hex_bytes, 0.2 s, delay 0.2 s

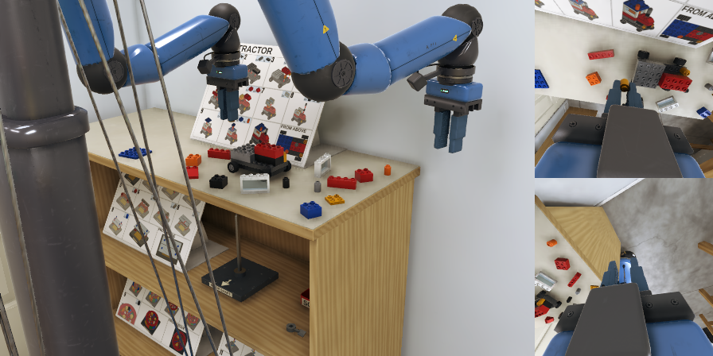R 344 326 1000, 0 100 0, 56 0 -83, 24. L -102 328 1278, 0 100 1, 76 1 -65, 14. Base. Camera 458, -1 36 93, 100 3 0

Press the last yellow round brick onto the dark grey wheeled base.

800800800800800800BDC772A7D85B7FF8057F2FFB800800800
